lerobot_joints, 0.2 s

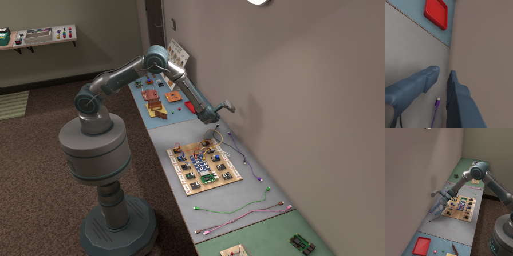R joints 44 55 94 85 49 -7, 635 -319 101, 73 34 -59, 69 -43 59, 22. Torso joints 221. Base. Camera -439 -1294 1063, 54 60 -58, 73 -68 -3
{"j1.pos": 43.6, "j2.pos": 54.7, "j3.pos": 93.9, "j4.pos": 85.3, "j5.pos": 48.9, "j6.pos": -7.0, "grip.pos": 24, "t1.pos": 221.4, "forward.pos": 0.0, "left.pos": 0.0, "turn_left.pos": 0.0}

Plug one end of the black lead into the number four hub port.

{"j1.pos": 43.8, "j2.pos": 56.9, "j3.pos": 93.7, "j4.pos": 90.7, "j5.pos": 51.3, "j6.pos": -2.8, "grip.pos": 24, "t1.pos": 221.4, "forward.pos": -0.1, "left.pos": -0.1, "turn_left.pos": 0.0}
